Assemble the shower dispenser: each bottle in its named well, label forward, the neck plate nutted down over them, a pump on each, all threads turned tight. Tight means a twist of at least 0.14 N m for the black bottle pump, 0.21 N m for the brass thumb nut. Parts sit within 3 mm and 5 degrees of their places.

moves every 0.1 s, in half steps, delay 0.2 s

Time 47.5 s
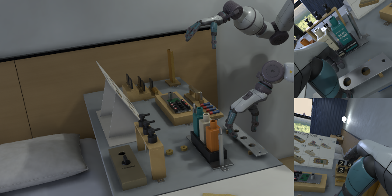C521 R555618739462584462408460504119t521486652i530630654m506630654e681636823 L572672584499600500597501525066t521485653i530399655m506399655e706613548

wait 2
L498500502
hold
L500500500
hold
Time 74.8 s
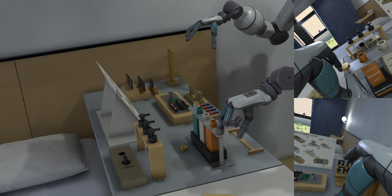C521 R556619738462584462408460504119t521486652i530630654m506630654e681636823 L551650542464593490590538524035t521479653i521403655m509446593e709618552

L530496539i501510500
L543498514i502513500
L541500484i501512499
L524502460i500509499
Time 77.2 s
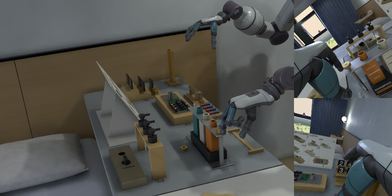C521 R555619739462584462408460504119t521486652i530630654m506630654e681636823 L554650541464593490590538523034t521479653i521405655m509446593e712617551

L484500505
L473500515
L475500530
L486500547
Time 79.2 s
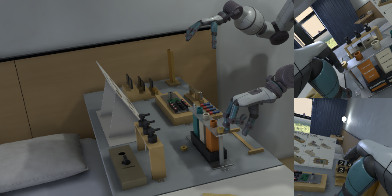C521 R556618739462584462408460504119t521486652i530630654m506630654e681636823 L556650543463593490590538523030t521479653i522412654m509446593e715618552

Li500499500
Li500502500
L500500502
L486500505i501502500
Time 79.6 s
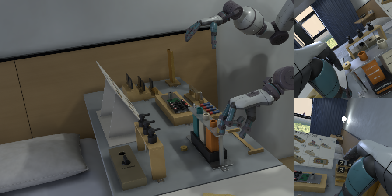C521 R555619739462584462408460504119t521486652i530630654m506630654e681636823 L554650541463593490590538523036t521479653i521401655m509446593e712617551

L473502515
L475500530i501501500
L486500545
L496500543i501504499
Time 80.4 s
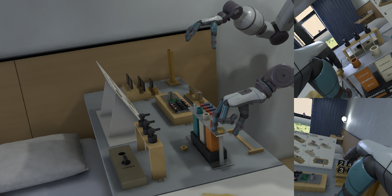C521 R555619739462584462408460504119t521486652i530630654m506630654e681636823 L549650547464593490590538524038t521480653i520396654m509446593e707622554

Li501513499
L504500496502494496500t500498500i500503500
L497492492505480486500i499503500
L487488489510466475500t500495500i499507500m500500497e433496494
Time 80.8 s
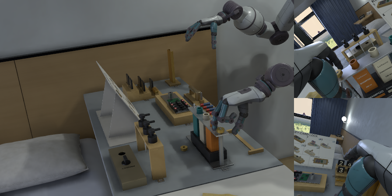C521 R555619739462584462408460504119t521486652i530630654m506630654e681636823 L549650548463593490590538523037t521480653i522400654m509446593e707621554

L478484482515454466500t500492499i499511499m500501496e406456467
L475486474519448462500t501492499i500511499m500501496e395422448
L478486476519452466500t501492499i501511499m500500496e398436463
L484492481515460472500t500493499i500509499m500500496e413472494
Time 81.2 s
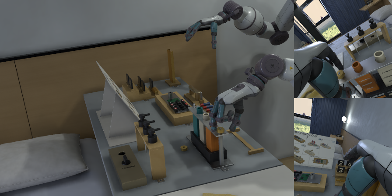C521 R556619739462584462408460504119t521486652i530630654m506630654e681636823 L547648547479597491588523542030t521475653i522403655m509446590e696619552

L491496493510474483500t500493499i500507499m500500496e444498507
Lt500494499i500506499m500500496
L500502500t499508502i499496502m500499508
Li499494502m500499508
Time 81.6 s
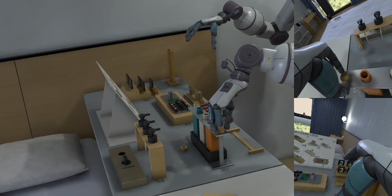C521 R555618739462584462408460504119t521486652i530630654m506630654e681636823 L544646543499600500575501566014t522465652i523416653m509447585e679611548

Li499495501m500500504
Lt500503500m500499502
L496502498
L496500496t500494500i500504500
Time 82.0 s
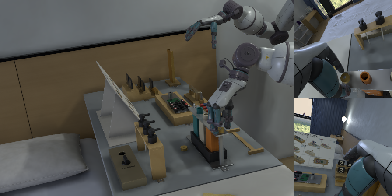C521 R556618739462584462408460504119t521486652i530630654m506630654e681636823 L544646543500600500574500567023t521472654i522411655m509446591e678611549

Lt501490500i501507500
Lt500488500i501510500
Lt500495500i501511500
Lt500502500i501505500
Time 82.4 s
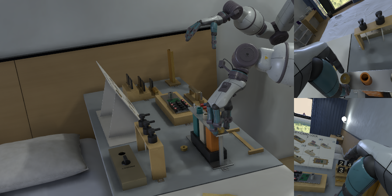C521 R555619739462584462408460504119t521486652i530630654m506630654e681636823 L544646543500600500574500567018t521468653i522414655m509445592e678611549

Lt500496499
Lt501485496i502512496m500500498
Lt502475492i503521492m500501496
L498500500500514500500t503471490i504525490
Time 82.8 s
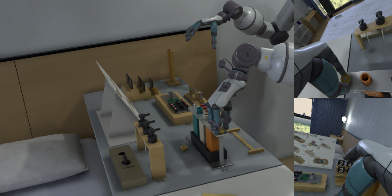C521 R555619739462584462408460504119t521486652i530630654m506630654e681636823 L544646543500600500574500567012t521465654i523421655m509445592e678611549

L498500500502552500500i504524491m500500496
L498500500502584500500i504524491m500500496
L496498502502594502500m500500496
L496500504502588502500t503476492i504525491m500500496
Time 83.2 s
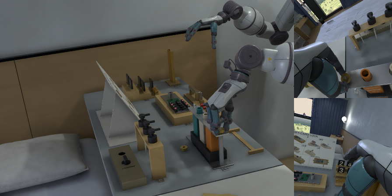C521 R555618738462584462408460504119t521486652i530630654m506630654e680636823 L544646542501600500587500549007t520461652i523423654m509446587e680609546

L495500507502568502500
L498498504500500500500m500500496e500500500
hold
L501500506m500499497
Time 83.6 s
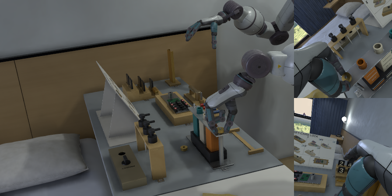C521 R556618738462584462408460504119t521486652i530630654m506630654e681636823 L543646541500600499600500500008t525462653i523422654m509446583e683598540

hold
hold
L500500502500500500500
hold
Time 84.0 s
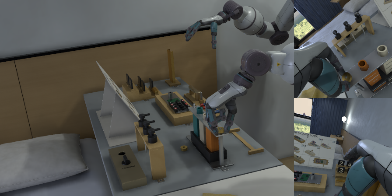C521 R556618738462584462408460504119t521486652i530630654m506630654e681636823 L544646541500600499599500513007t523461653i523423654m509445579e684599540

hold
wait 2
L500500500500500500500t499475491
hold
hold
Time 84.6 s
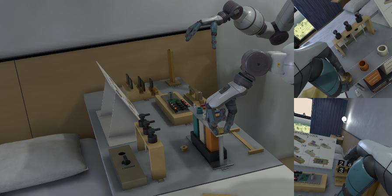C521 R556618739462584462408460504119t521486652i530630654m506630654e681636823 L544646541500600499599500513007t524461653i524423654m509445579e684599540

hold
L500500500500500500500
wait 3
L498500502500504500500t498482494i503519493
L498498504t499494498i501506498
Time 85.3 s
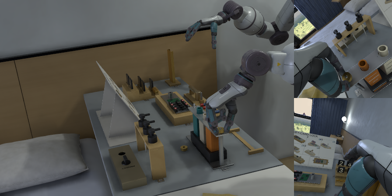C521 R556619739462584462408460504119t521486652i530630654m506630654e681636823 L544646541500600498599500514007t524461653i524423654m509445579e684600540

L498498504500504498500t500501500i500499500
hold
hold
Lt500500499i500500499
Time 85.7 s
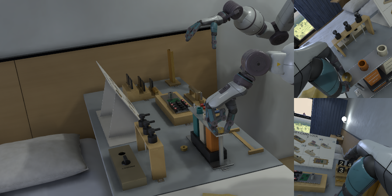C521 R556619738462584462408460504119t521486652i530630654m506630654e681636823 L544646541500600498599500512010t524463653i523421655m509445579e684599540

Lt500502500i500498500
L500498502t499507500i499494500m500501504
L498490504502496500500t499511500i499489500m500501508
L495480507500492500500t499508500i499492500m500502509
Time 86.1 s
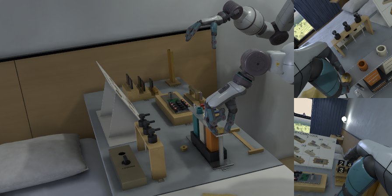C521 R556619739462584462408460504119t521486652i530630654m506630654e681636823 L544646542501600498599500512013t523465653i523419654m509445579e683599540

L484468518500480500500m499500508
L473464531500466500500m499499505
L458470548500448500500t499500500m500500503
L449480559500434500500m500500502
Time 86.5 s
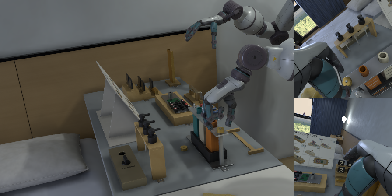C521 R556618739462584462408460504119t521486652i530630654m506630654e681636823 L542642544501600499598500521026t522474653i522410654m509446590e682599541

L442490566498426500500i500501500
L440500568498424500500
L442516570498426500500
L444532568498428500500
